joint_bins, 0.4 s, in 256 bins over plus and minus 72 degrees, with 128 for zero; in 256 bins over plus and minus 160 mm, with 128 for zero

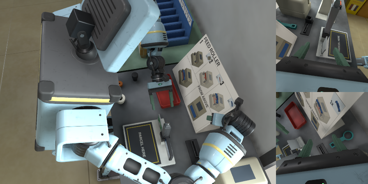R joints 93 40 -65 82 -85 80 -33, 580 -187 962, 4 48 -88, 94 -31 -13, 66. L joints 125 22 -133 119 -45 -6 -52, 374 -48 906, 1 -81 -58, -100 0 -1, 79. Torso joints 443. Base. Camera 173 -537 1875, 9 52 -85, 98 -18 -1

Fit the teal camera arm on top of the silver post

130 118 115 113 104 129 189 153 126 147 143 124 126 154 125 216 128 128 128 128
